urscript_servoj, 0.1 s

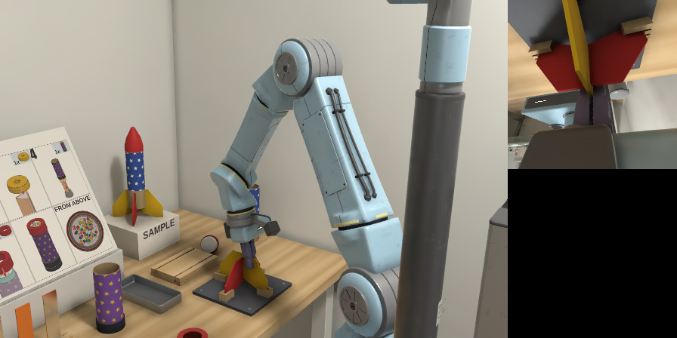R joints 22 25 5 123 -23 53 -24, 408 -122 76, -24 0 -97, 0 -100 0, 2. Torso joints 455. Camera -258 825 660, 54 -78 -30, -82 -57 1
servoj([0.3789, 0.4443, 0.0953, 2.1400, -0.3942, 0.9307, -0.4189])
rq_move(249)
set_torso([0.455])

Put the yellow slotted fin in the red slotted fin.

servoj([0.3717, 0.4640, 0.0906, 2.1338, -0.4025, 0.9369, -0.4118])
rq_move(255)
